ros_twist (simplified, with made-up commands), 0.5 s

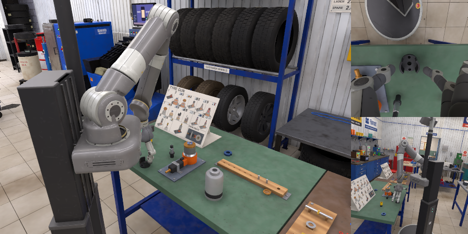R 156 317 59, -1 1 -100, -58 81 2, 68, tips 0 -47 176, 30 123 159, 0 44 178, -30 124 157. Base. Camera 229 -784 752, 8 91 -40, 100 -9 -2

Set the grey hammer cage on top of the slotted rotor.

twist: {linear: {x: 0.001, y: 0.001, z: -0.037}, angular: {x: 0.00, y: 0.00, z: 0.00}}
gripper: {position: 0.067}
thumb: {thumb_x: 0.000, thumb_y: 0.000, thumb_z: 0.000}
index: {index_x: 0.000, index_y: 0.000, index_z: 0.000}
middle: {middle_x: 0.000, middle_y: 0.000, middle_z: 0.000}
ring: {ring_x: 0.000, ring_y: 0.000, ring_z: 0.000}
cmd_vel: {linear: {x: 0.000, y: 0.000}, angular: {z: 0.000}}
